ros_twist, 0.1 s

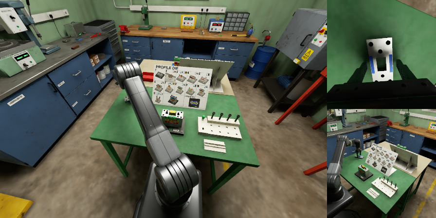R 652 414 890, 0 -1 -100, 91 42 0, 76. Base. Camera -87 18 1538, 70 13 -70, 18 -98 0

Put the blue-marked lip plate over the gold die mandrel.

twist: {linear: {x: -0.001, y: 0.000, z: -0.035}, angular: {x: 0.00, y: 0.00, z: 0.00}}
gripper: {position: 0.076}
cmd_vel: {linear: {x: 0.000, y: 0.000}, angular: {z: 0.00}}
